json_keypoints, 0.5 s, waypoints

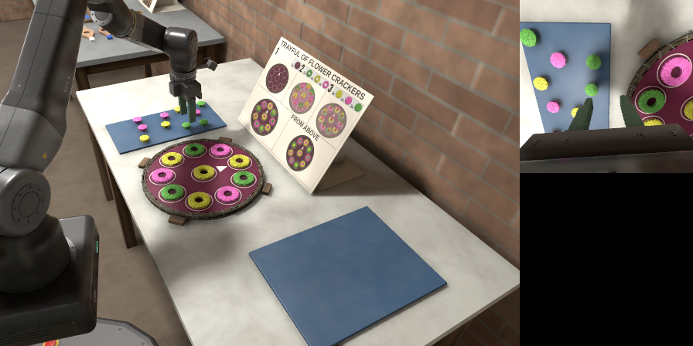R 432 486 77, 0 -1 -100, 35 -94 1, 44. Base. Camera 331 -606 739, 23 74 -63, 96 -26 4
{"arm": {"points": [432.3, 486.9, 196.5, 421.4, 516.0, 76.2, 443.6, 455.7, 76.8]}, "base": [0.0, 0.0, 0.000]}

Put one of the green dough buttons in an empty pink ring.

{"arm": {"points": [427.1, 517.3, 175.7, 416.1, 546.9, 55.6, 438.3, 486.6, 55.9]}, "base": [0.0, 0.1, 0.000]}
